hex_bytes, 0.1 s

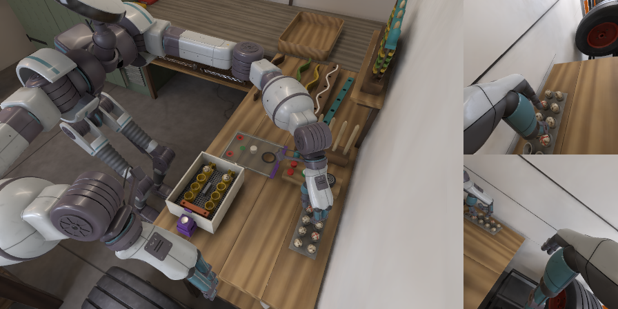R -116 597 171, -1 100 0, 90 1 -44, 119, tips 21 -14 152, 30 130 154, 6 130 155. L 237 796 403, 0 100 0, -32 0 95, 19, tips 21 -30 153, 22 -85 155, 8 -54 93. Base. Camera 880, -1 78 63, 100 2 0

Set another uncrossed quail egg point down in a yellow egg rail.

8008008008008008000008008008008008008008008008008027FE86682D82D800D77800800800800800800800800800800800800
